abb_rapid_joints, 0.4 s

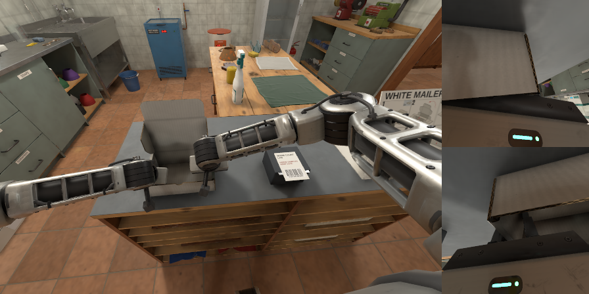R joints 78 17 -108 97 49 -72 95, 468 -36 28, 42 -4 -91, 6 100 -2, 29. L joints 62 39 -95 107 25 -78 74, 482 168 22, 57 16 -80, 6 97 24, 27. Torso joints 449. Base. Head -10 46. Camera 116 -14 504, 69 -12 -72, -17 -98 0
T_ROB_R: MoveAbsJ [77.8,17.5,-107.8,96.5,48.9,-72.0,95.2], vmax, fine, tool0;
T_ROB_R: g_MoveTo 29.1;
T_ROB_L: MoveAbsJ [62.5,38.9,-95.1,107.1,24.8,-77.6,73.9], vmax, fine, tool0;
T_ROB_L: g_MoveTo 26.7;
Set_torso [449.4];
Set_base [0.0,0.0,0.0];
Set_head [-9.9,45.9];

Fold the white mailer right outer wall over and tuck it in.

T_ROB_R: MoveAbsJ [77.5,20.3,-107.9,97.4,49.1,-70.4,94.0], vmax, fine, tool0;
T_ROB_R: g_MoveTo 14.1;
T_ROB_L: MoveAbsJ [61.4,38.5,-96.0,105.8,22.6,-76.5,74.9], vmax, fine, tool0;
T_ROB_L: g_MoveTo 27.1;
Set_torso [448.0];
Set_base [0.0,0.1,0.0];
